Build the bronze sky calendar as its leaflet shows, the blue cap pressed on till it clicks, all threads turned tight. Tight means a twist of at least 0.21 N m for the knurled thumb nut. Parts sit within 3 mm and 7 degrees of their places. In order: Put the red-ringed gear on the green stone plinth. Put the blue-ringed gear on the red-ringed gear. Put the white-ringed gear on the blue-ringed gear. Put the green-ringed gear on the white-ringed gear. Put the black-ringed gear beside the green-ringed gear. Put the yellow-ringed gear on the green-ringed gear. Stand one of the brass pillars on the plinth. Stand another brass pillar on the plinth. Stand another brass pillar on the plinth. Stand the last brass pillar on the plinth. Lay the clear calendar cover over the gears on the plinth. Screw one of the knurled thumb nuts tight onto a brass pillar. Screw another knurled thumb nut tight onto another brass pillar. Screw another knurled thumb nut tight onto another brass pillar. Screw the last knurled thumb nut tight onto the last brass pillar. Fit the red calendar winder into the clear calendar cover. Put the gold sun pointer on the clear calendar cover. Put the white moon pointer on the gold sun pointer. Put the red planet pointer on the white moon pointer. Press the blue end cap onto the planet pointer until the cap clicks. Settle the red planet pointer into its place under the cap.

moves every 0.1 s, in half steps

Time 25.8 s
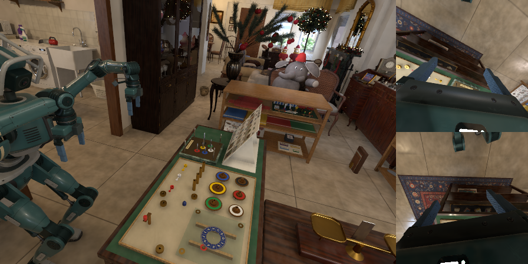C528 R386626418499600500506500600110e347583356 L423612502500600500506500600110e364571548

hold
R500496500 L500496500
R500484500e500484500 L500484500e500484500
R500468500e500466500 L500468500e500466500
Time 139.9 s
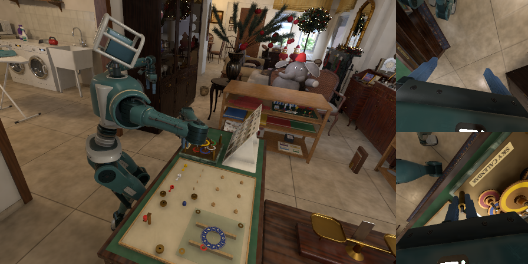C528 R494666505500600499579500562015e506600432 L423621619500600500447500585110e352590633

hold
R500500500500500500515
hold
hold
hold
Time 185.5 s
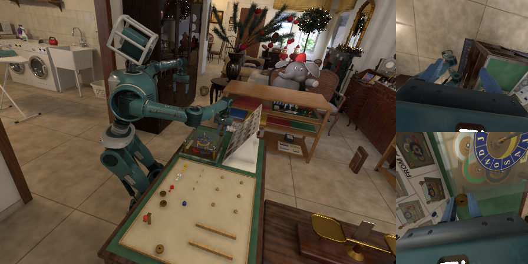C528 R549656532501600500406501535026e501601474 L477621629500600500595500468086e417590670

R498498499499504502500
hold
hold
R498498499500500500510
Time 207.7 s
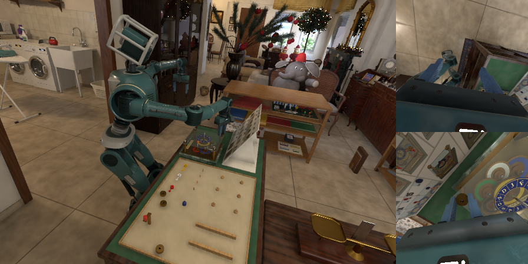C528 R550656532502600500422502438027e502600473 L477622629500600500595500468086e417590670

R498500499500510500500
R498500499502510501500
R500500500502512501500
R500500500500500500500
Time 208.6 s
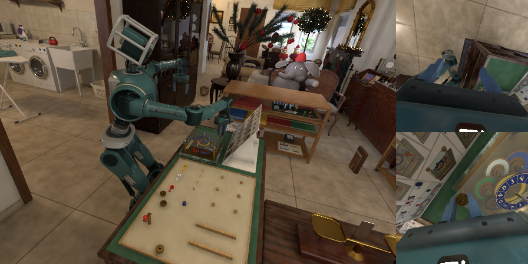C528 R550656532501600501418502443026e502600473 L477621629500600500595500468086e417590670

R500500500500524500500
R500500500500528500500
R500500500500524500500
hold
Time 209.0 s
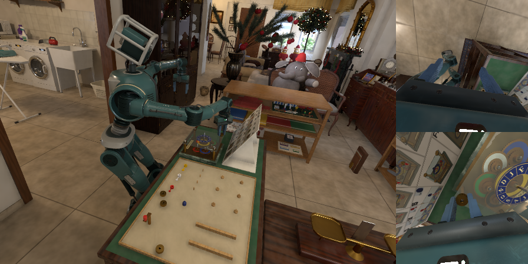C528 R550656532501600500410501457027e502600474 L477621629500600500595500468086e417590670

R500500500500506500500
hold
hold
hold
R500500500501502498516
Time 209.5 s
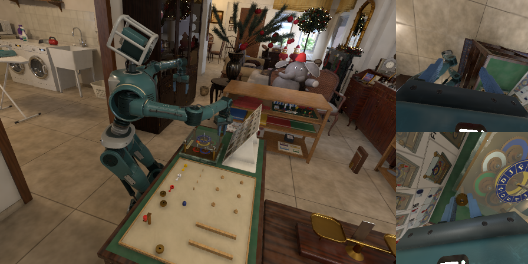C528 R550656532501600500409501458026e502600474 L477621629500600500595500468086e417590670

hold
R500500500500502500500
hold
hold
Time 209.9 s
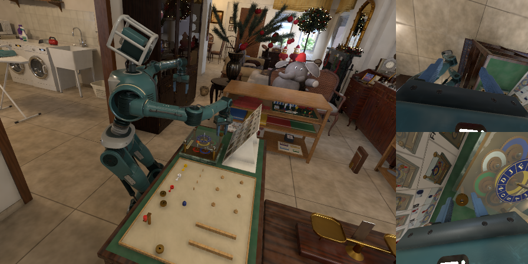C528 R550656532502600500409501459042e502600473 L477621629500600500595500468086e417590670

hold
R500492500
R500482500
R493468489500496500500
R478458470500486500500
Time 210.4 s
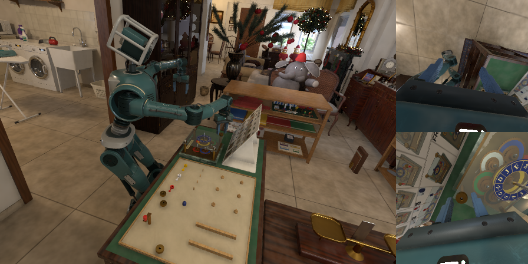C528 R549653531502600500409502458042e502598472 L477622629500600500595500468086e417590670

R462462444500472500500
R445482417500458500500
R436500402500448500500
R430510399500440500500
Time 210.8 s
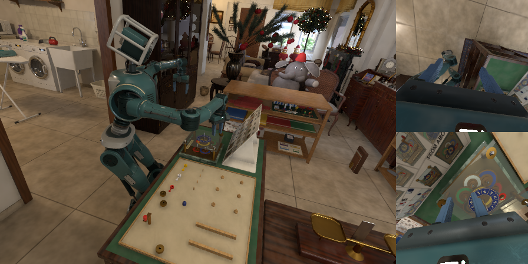C528 R538648515502600501425502434042e497597451 L477621629500600500595500468086e417590670

R429514398499432502500
R429518398499426502500
R430518396497422501500
R430516396497420501500
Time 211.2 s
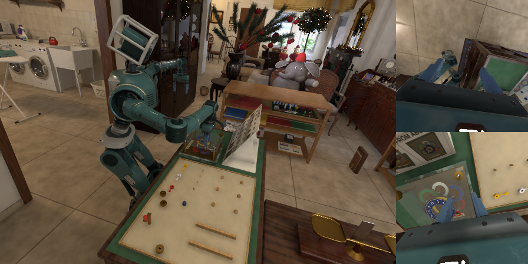C528 R523651492501600501471502404042e483598427 L477621629500600500595500468086e417590670

R430516396497418501500
R430516399499416502500
R429518398499414502500
R430516396497416501500
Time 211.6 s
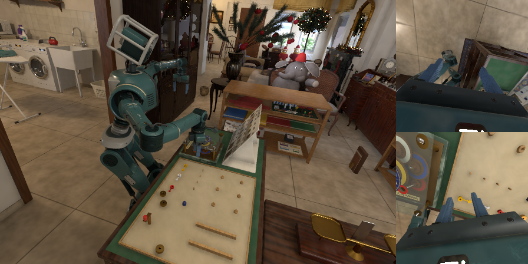C528 R507654470500600502533502406042e461598410 L477621629500600500595500468086e417590670

R431514397497418501500
R432514400497420501500
R430516399497424501500
R430516396497428501500
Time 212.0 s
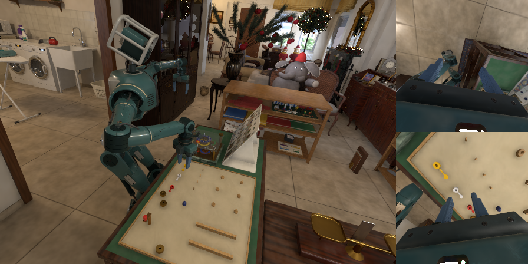C528 R492658447500600500581501441042e434594401 L477621629500600500595500468086e417590670

R431518397497432501500e376478497
R434520401497440501500e387482508
R440524410500450500500
R450534428500462500500
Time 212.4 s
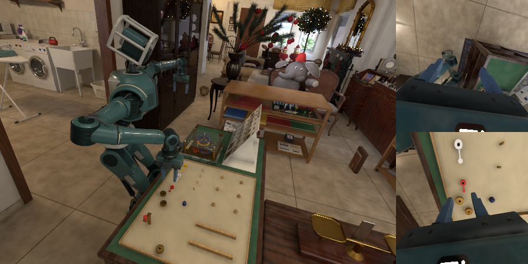C528 R478662425500600500598500483042e409589402 L477621629500600500595500468086e417590670

R468534452499476502500
R487528478499488502500
R498518496
R500512500
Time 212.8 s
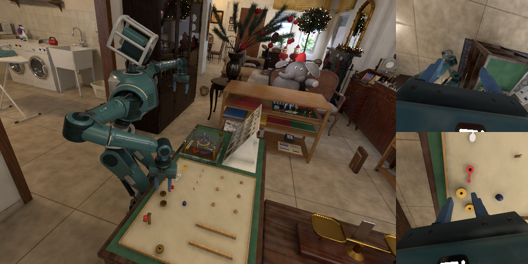C528 R473668419499600500600501494042e405587403 L477621629500600500595500468086e417590670

R500506500
hold
hold
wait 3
R499506502
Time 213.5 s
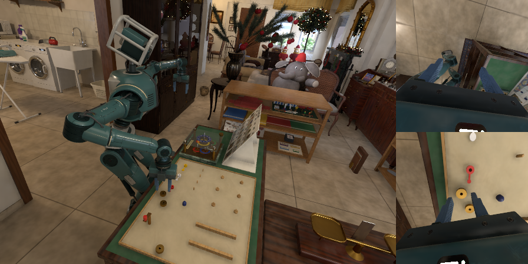C528 R473669419499600500600501494042e405587403 L477621629500600500595500468086e417590670

R499516502
R501528503501498498500
R501534503
R499528502
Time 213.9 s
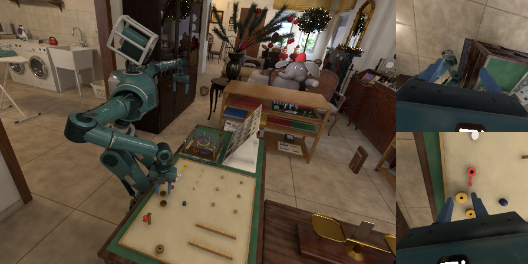C528 R473675419500600500600500495042e407588402 L477621629500600500595500468086e417590670

R499518502
R500508500
hold
hold
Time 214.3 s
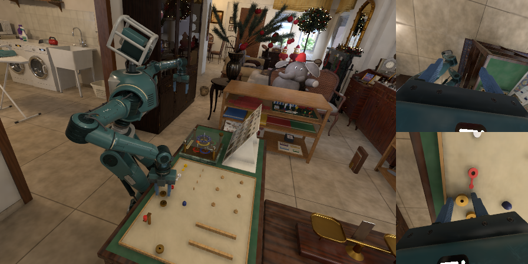C528 R473677420500600500600500495042e409588402 L477621629500600500595500468086e417590670

R500500500498500499460
R500500500498500499460
R500500500500500500460
hold
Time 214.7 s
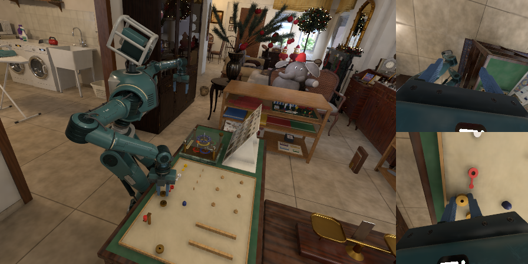C528 R473677419500600500600500495027e408588402 L477621629500600500595500468086e417590670

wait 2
R500498500
R500490500
R499478502500498500500e489502503
R500456507500492500500e481504505
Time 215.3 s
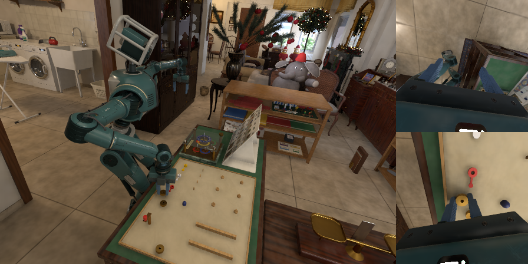C528 R473675420500600500600500496027e407588402 L477621629500600500595500468086e417590670

R504440516500482500500
R510432541500470500500
R518432567499458502500
R526448588499448502500
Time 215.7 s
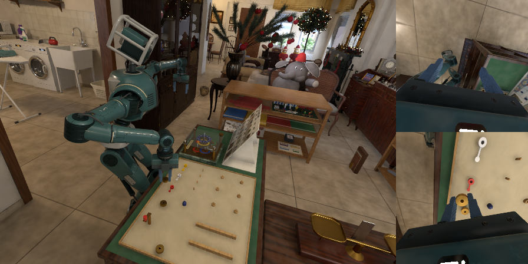C528 R475660428500600500598500518027e407588402 L477621629500600500595500468086e417590670

R529466602502440501500
R530480608502436501500
R531486610500432500500
R529490609500428500500
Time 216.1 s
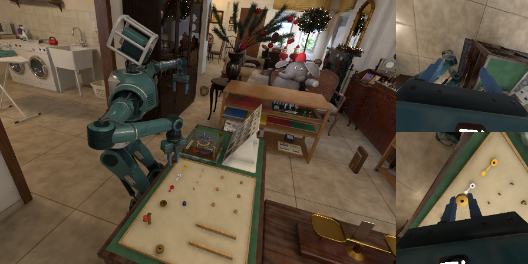C528 R482655452500600500578500562027e428593400 L477621629500600500595500468086e417590670

R529490609500424500500
R531488610500422500500e638522535
R532486609500422500500e636512550
R530488608500422500500e627508561
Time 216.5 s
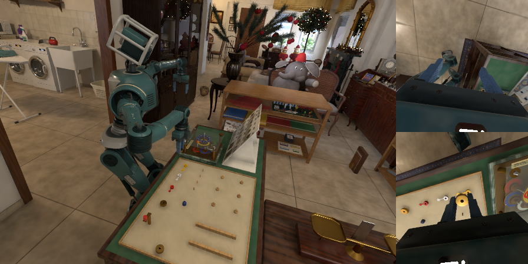C528 R489652476500600499529501596027e458597408 L477621629500600500595500468086e417590670

R529488609502420501500e621508578
R530486612500420500500e613504588
R532486613500422500500
R531488610500426500500
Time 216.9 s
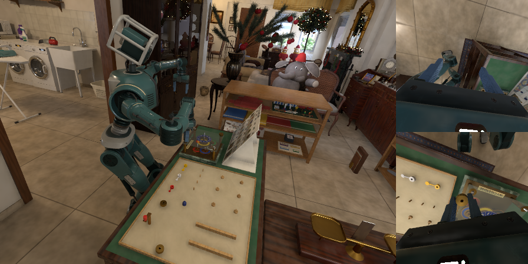C528 R495649501499600499470501595027e483598427 L477621629500600500595500468086e417590670

R531488610503428499500
R531488610501432498500
R529488609501438498500
R529490609500444500500
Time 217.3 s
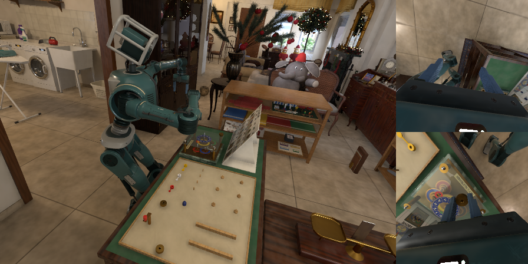C528 R502647525500600499426501567027e497598451 L477621629500600500595500468086e417590670

R530496605500450500500
R526508588501462498500
R520518566503474499500
R511520535503486499500
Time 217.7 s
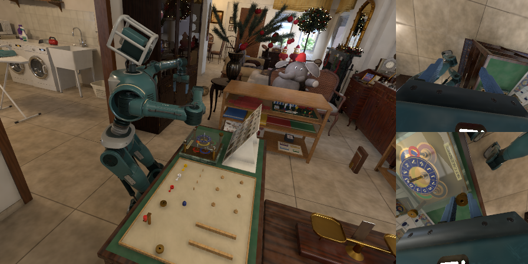C528 R507648545499600498409500542027e502598471 L477621629500600500595500468086e417590670

R505518510
R503514499501500498500
R501508498
hold
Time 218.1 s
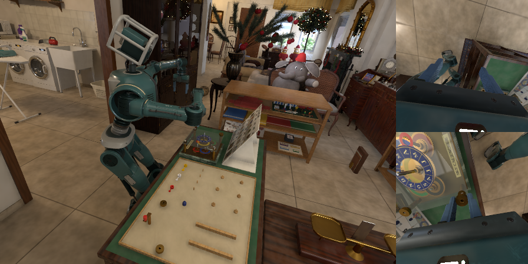C528 R508651546500600499408501540027e502599472 L477621629500600500595500468086e417590670

R500502500
hold
hold
hold
R500502500
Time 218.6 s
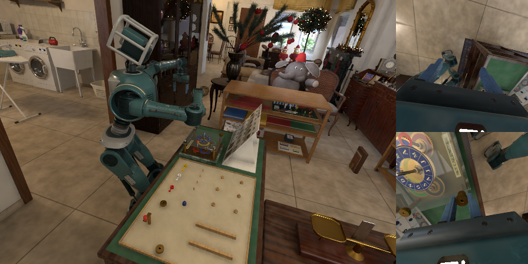C528 R508651546500600499408501540027e502599472 L477621629500600500595500468086e417590670

R501506498502498501500
R501510498503498502500
R501510498
R500510500
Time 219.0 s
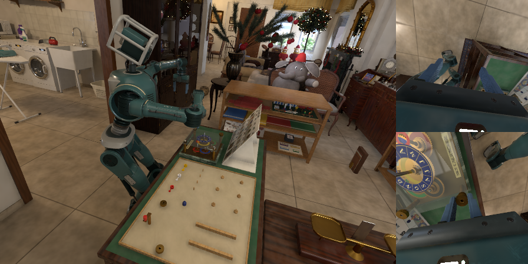C528 R508653546499600500408499539027e501601471 L477621629500600500595500468086e417590670

R499510502
R499508502
R500510500
R500508500
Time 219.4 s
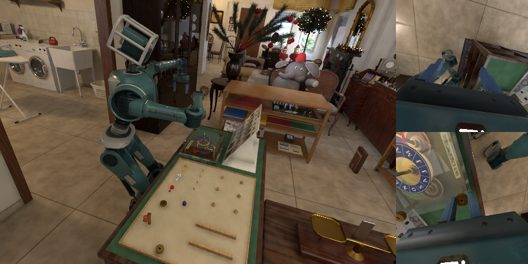C528 R508656546499600500408499539027e501602471 L477621629500600500595500468086e417590670

R500504500
hold
hold
R501502498500520500500
R501502498499558502500
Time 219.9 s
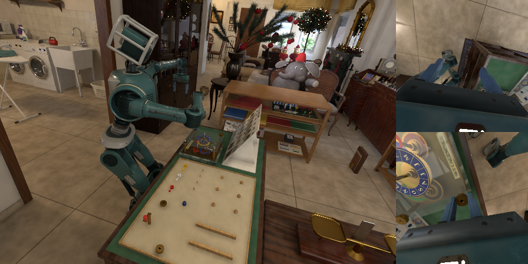C528 R508656546499600500413499550027e501602471 L477621629500600500595500468086e417590670

R501502498499584502500
R501504498499590502500
R501504498499592502500
R501502498499594502500
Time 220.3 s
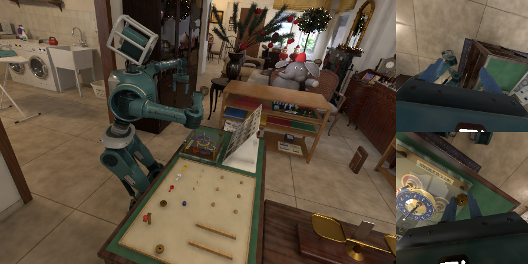C528 R508656546499600500464500593027e501603471 L477621629500600500595500468086e417590670

R501502498499594502500
R501502498499592502500
R502504497499594502500
R502502497499594502500
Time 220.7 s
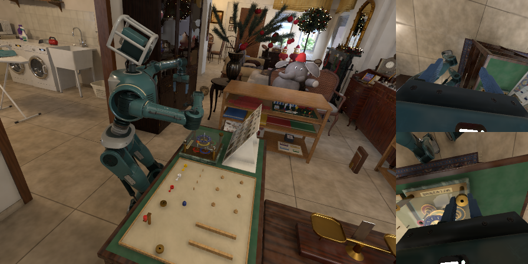C528 R507656546499600500534500594027e501604471 L477621629500600500595500468086e417590670

R502502497499594502500
R502504497499592502500
R502504497499592502500
R502502497496594502500
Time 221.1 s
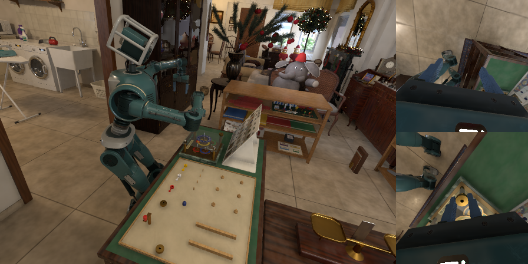C528 R508656546499600501586501550027e501606471 L477621629500600500595500468086e417590670

R502502497496592502500
R500504496498594503500
R500504496499594502500
R500504496496594502500
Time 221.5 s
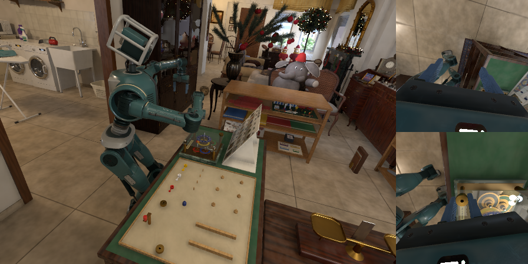C528 R508656546499600501598501482027e500608471 L477621629500600500595500468086e417590670

R500504496498594503500
R500502496498592503500
R500502496498592503500
R500504496498592503500
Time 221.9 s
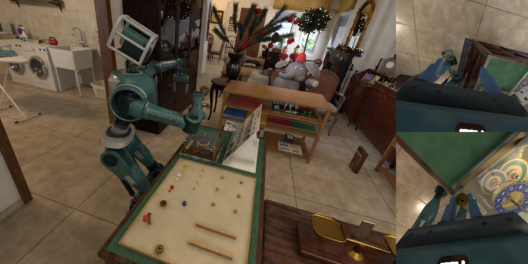C528 R508656546499600501564501423027e500610472 L477621629500600500595500468086e417590670

R499504497498594503500
R499504497498594503500
R499504497499592502500
R499502497499594502500
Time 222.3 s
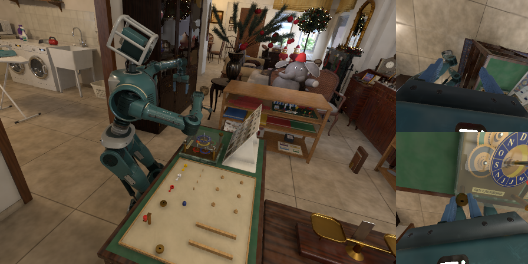C528 R508656546499600501507501400027e499612472 L477621629500600500595500468086e417590670

R499502497500594504500
R501504498501592503500
R501504498499592502500
R501502498499592502500
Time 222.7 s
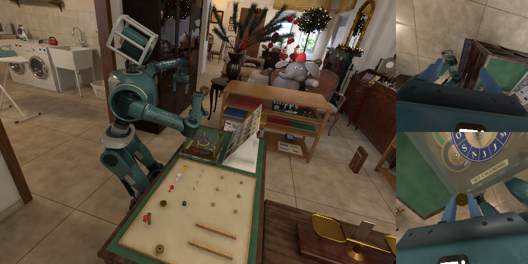C528 R508656546499600501434500425027e499615472 L477621629500600500595500468086e417590670

R502502497499594502500
R502504497498592503500
R502504497498578503500
R502502497499542502500
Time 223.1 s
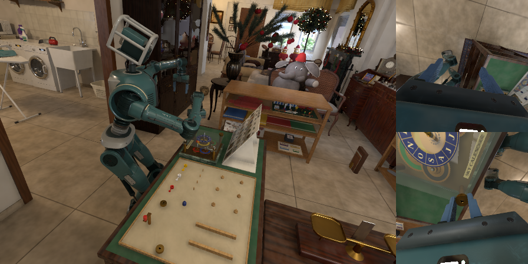C528 R508656546499600501403499476026e498618473 L477621629500600500595500468086e417590670

hold
hold
R500500500500500500500
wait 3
R500500500500500500510
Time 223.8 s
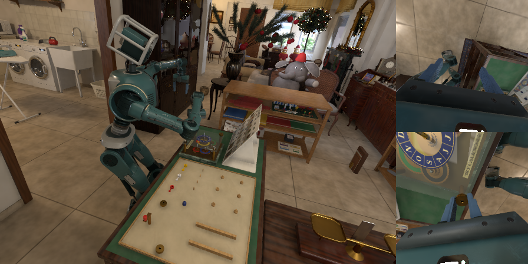C528 R508656546499600501402500478026e498618473 L477621629500600500595500468086e417590670

hold
hold
hold
hold
R501502498498470499500
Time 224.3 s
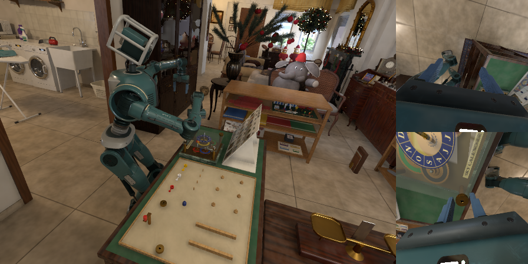C528 R508656546499600501402500478036e498618473 L477621629500600500595500468086e417590670

R501502498498424499500e510466492
R501502498501398498500
R500500500501392498500
R500500500499388497500
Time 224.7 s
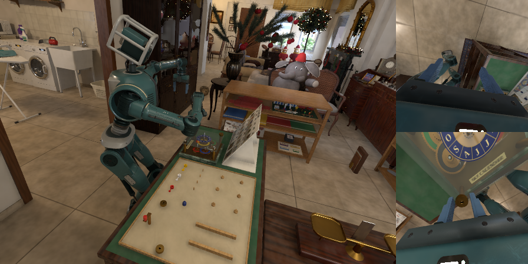C528 R508657546499600501438500421036e499613472 L477621629500600500595500468086e417590670

R502500501502388497500
R500500500502390497500
R500500500501390498500
R500498500499390497500
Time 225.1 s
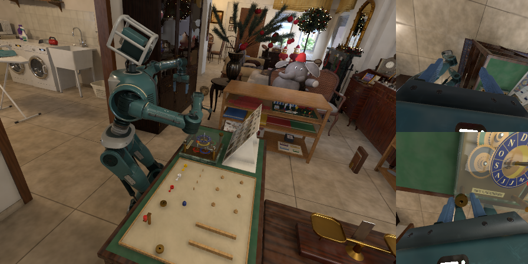C528 R508656546500600501519501402036e500609471 L477621629500600500595500468086e417590670

R500500500500390496500
R499500502502388497500
R500500500501390498500
R500500500501390498500
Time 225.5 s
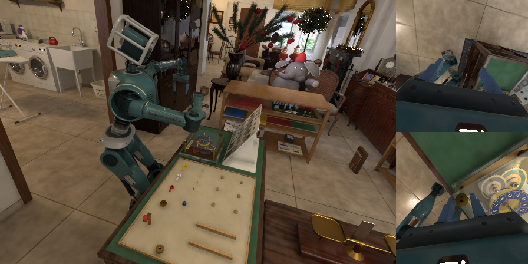C528 R508656546500600502586501449036e501606470 L477621629500600500595500468086e417590670

R500500500501390498500
R500500500499388497500
R500500500500390496500
R499500502501390498500
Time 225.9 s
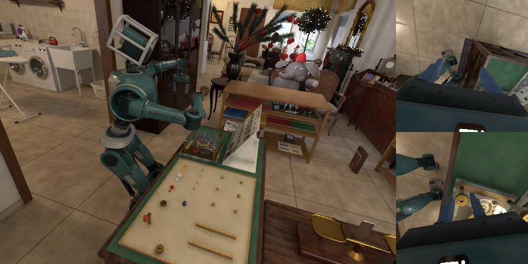C528 R508656546500600502595500530036e501604470 L477621629500600500595500468086e417590670

R500500500501390498500
R500500500501388498500
R500500500501390498500
R500500500502390497500
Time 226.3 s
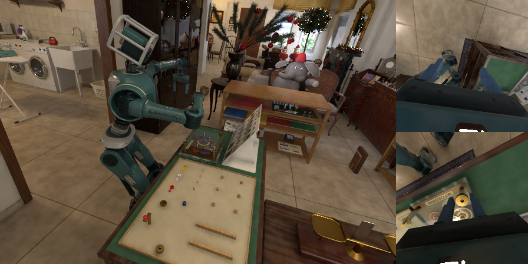C528 R508656546498600502541499591036e501603470 L477621629500600500595500468086e417590670

R500500500502390497500
R500500500499388497500
R500500500499388497500
R500500500499388497500
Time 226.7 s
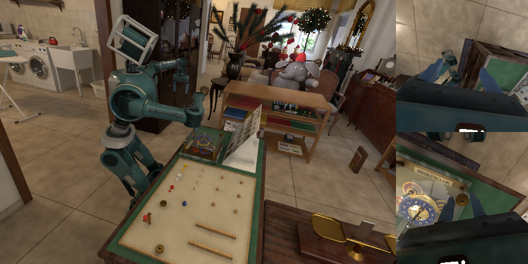C528 R508656546498600501459498591036e501601471 L477621629500600500595500468086e417590670

R500500500501390498500
R500500500501418498500
R500500500501464498500
hold
